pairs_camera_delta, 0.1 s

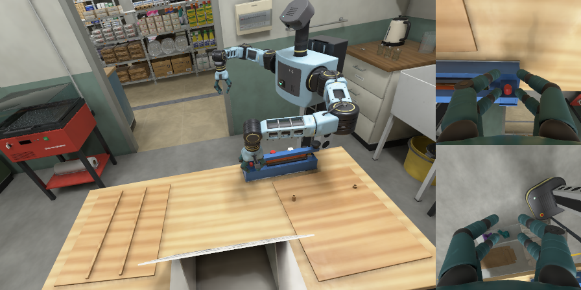R 38 -356 1435, 14 79 60, 98 -1 -22, 30, tips 19 -23 131, 19 23 131, -19 24 131, -19 -24 131. L 148 91 951, 11 64 76, -98 18 -1, 25, tips 19 21 131, 19 -21 131, -19 -19 131, -19 19 131. Base. Camera 770, -14 -79 -60

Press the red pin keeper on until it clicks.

R: position x=+0 y=+0 z=+0 grip=-1 index index_x=+0 index_y=+0 index_z=+0 middle middle_x=+0 middle_y=+0 middle_z=+0 | L: position x=-3 y=-18 z=-14 grip=-2 thumb thumb_x=+0 thumb_y=-1 thumb_z=+0 index index_x=+0 index_y=+1 index_z=+0 middle middle_x=+0 middle_y=+0 middle_z=+0 ring ring_x=+0 ring_y=+0 ring_z=+0
